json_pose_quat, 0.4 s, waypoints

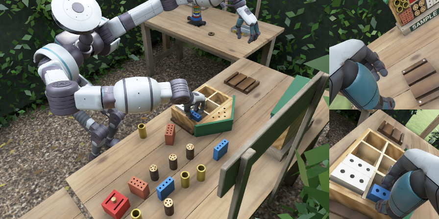R 871 -76 91, -2 1 -100, 33 94 0, 19, tips 21 37 153, 30 75 155, 6 77 154. L 941 471 244, 0 0 -100, -95 30 0, 51, tips 21 -23 153, 30 -94 155, 6 -93 154. Camera 1230 -882 940, -40 62 -68, 87 49 -7
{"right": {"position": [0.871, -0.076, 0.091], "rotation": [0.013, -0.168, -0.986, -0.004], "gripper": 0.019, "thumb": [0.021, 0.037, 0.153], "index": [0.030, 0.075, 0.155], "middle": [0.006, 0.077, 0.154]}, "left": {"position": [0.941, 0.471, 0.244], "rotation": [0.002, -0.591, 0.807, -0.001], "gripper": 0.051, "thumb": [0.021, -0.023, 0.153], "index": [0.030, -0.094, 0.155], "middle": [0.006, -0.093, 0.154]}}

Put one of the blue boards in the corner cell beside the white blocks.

{"right": {"position": [0.871, -0.076, 0.092], "gripper": 0.021, "thumb": [0.021, 0.036, 0.153], "index": [0.030, 0.076, 0.155], "middle": [0.005, 0.078, 0.154]}, "left": {"position": [0.940, 0.471, 0.244], "thumb": [0.021, -0.022, 0.153], "middle": [0.006, -0.094, 0.154]}}
